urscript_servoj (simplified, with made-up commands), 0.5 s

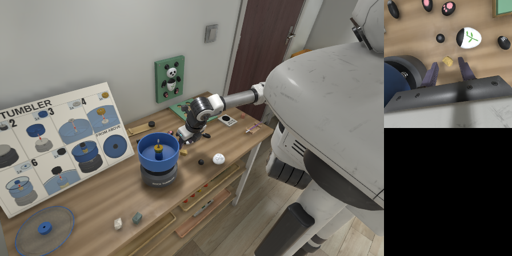R joints 54 94 -95 138 -108 78 72, 616 101 65, 29 7 -95, 26 -96 1, 48. Torso joints 593. Base. Camera 59 410 671, 66 -40 -63, -46 -89 8
servoj([0.9358, 1.6430, -1.6514, 2.4131, -1.8790, 1.3675, 1.2546])
rq_move(144)
set_torso([0.593])
set_base([0.000, 0.000, 0.0000])

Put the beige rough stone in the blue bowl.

servoj([0.9925, 1.6301, -1.6819, 2.3920, -1.8427, 1.2447, 0.8563])
rq_move(153)
set_base([0.000, 0.000, 0.0001])
